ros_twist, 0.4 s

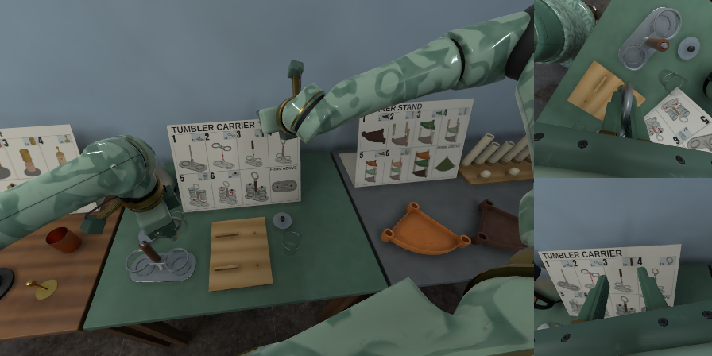R 548 -225 1142, 83 -4 -55, -5 -100 0, 40. L 417 75 1019, 2 -1 -100, 98 17 2, 8. Base. Camera 110 -30 1464, 61 -25 -75, -38 -92 0

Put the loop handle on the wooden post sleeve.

right_twist: {linear: {x: 0.000, y: 0.000, z: 0.000}, angular: {x: 0.00, y: 0.00, z: 0.00}}
right_gripper: {position: 0.040}
left_twist: {linear: {x: 0.110, y: 0.133, z: 0.017}, angular: {x: 0.01, y: 0.00, z: 0.50}}
left_gripper: {position: 0.000}
cmd_vel: {linear: {x: 0.000, y: 0.000}, angular: {z: 0.000}}
